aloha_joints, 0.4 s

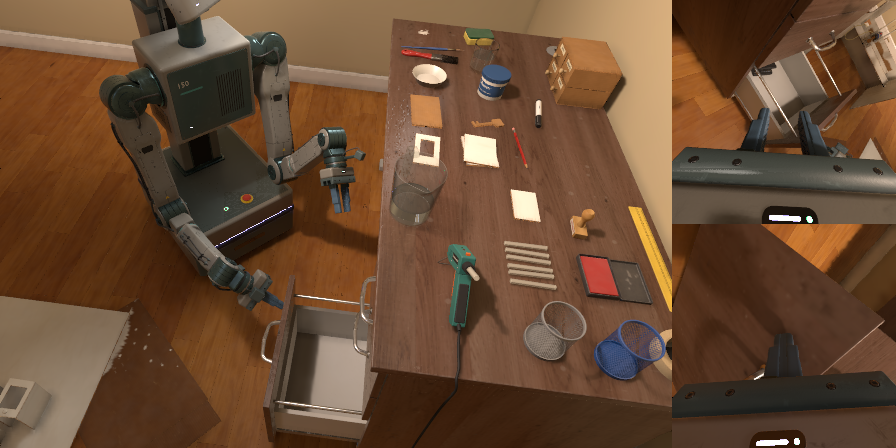R joints 14 0 91 34 -66 2, 667 -129 317, 59 52 -62, -12 81 57, 0. L joints 25 -10 121 9 -99 -159, 626 132 554, 70 -31 -64, 5 -87 48, 33. Torso joints 263. Camera 1278 -506 1583, -46 44 -77, 62 78 7
[0.436, -0.176, 2.106, 0.159, -1.729, -2.783, 0.30, 0.251, -0.006, 1.586, 0.602, -1.150, 0.041, 0.00, 0.263]

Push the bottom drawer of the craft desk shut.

[0.437, -0.176, 2.104, 0.160, -1.729, -2.782, 0.30, 0.434, -0.142, 1.310, 0.479, -1.055, 0.017, 0.00, 0.263]
